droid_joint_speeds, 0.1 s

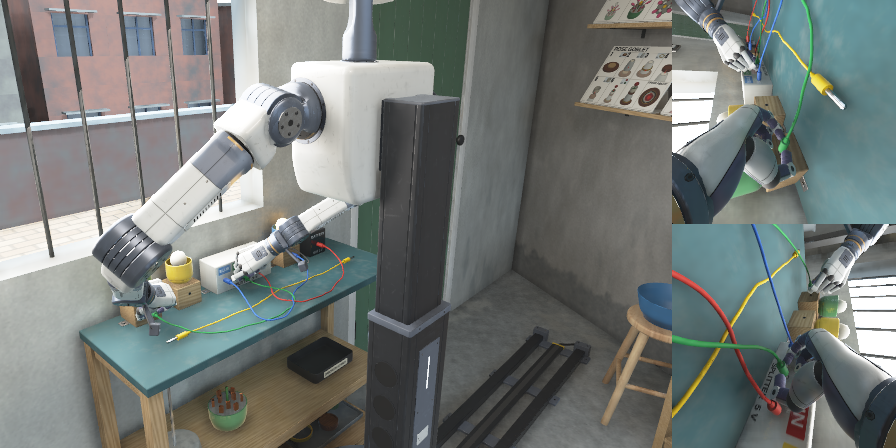R joints 36 28 -89 88 -12 -23 6, 482 4 36, 68 0 -74, 0 100 0, 9, tips 20 29 108, 18 62 108, 6 45 63, -10 43 56, -22 42 51. L joints 9 55 -49 84 -50 19 31, 480 297 35, 68 0 -73, 0 100 0, 9, tips 17 -29 107, 19 -62 108, 6 -45 63, -10 -43 56, -22 -42 51. Torso joints 840. Base. Camera -660 855 711, 63 -70 -34, -74 -67 1

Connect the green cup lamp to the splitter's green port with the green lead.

[0.00, 0.00, 0.00, -0.02, 0.01, 0.02, 0.00, 0.87, -0.001, 0.031, -0.008, 0.000, 0.000, 0.000, 0.000, 0.000, 0.000, -0.010, 0.008, 0.033, -0.011, 0.009, -0.018, 0.02, -0.01, -0.02, -0.01, -0.01, 0.00, 0.02, 0.89, 0.000, 0.000, 0.000, 0.000, 0.000, 0.000, 0.000, 0.010, 0.040, 0.001, 0.013, 0.022, 0.000, 0.000, 0.000, 0.000, 0.000, 0.000, 0.00]
